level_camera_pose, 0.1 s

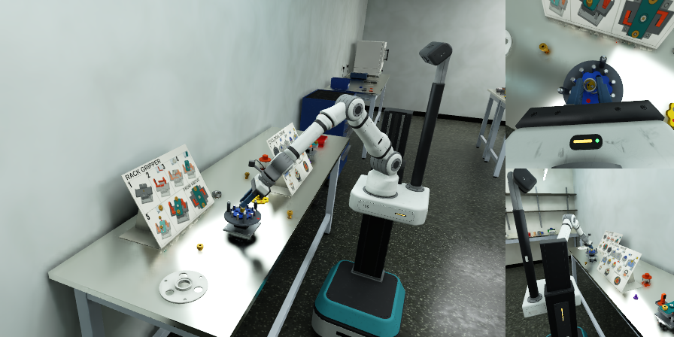R -11 648 1279, -64 76 -4, -7 -1 100, 24. Base. Camera 763, 1 36 93, 100 -4 0
R497662570436576496493499600024 B500500500

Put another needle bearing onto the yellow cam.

R497664570436576496493499600000
